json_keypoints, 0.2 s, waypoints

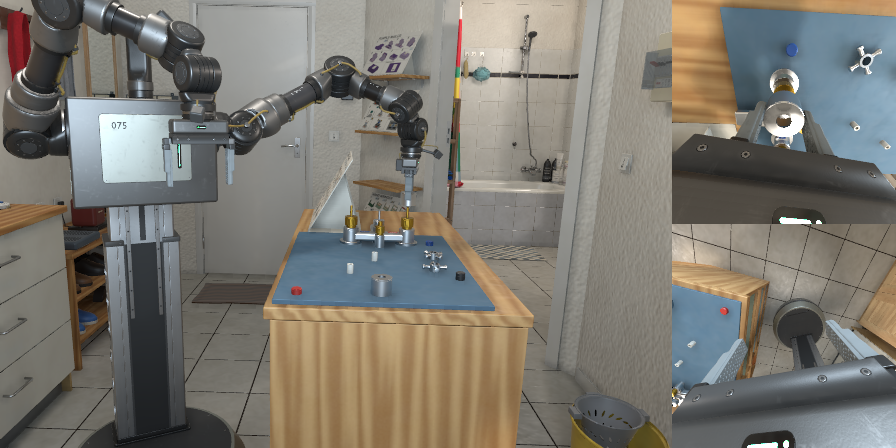R 452 61 1144, 0 0 -100, 0 -100 0, 110. L 152 782 1031, 0 0 -100, 79 -62 0, 49. Base. Camera 1547 -173 1292, -87 44 -21, 44 90 3
{"right": {"points": [452.4, 61.0, 1264.1, 452.3, 125.9, 1144.0, 452.4, -4.1, 1144.1]}, "left": {"points": [152.2, 782.4, 1151.3, 179.1, 760.5, 1031.3, 124.7, 803.3, 1031.3]}, "base": [0.0, 0.0, 0.000]}

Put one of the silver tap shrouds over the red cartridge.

{"right": {"points": [452.6, 61.0, 1263.9, 452.5, 126.0, 1143.9, 452.6, -4.0, 1144.0]}, "left": {"points": [153.0, 781.9, 1144.4, 176.1, 763.1, 1024.4, 129.4, 799.9, 1024.4]}, "base": [-0.2, -0.1, 0.000]}
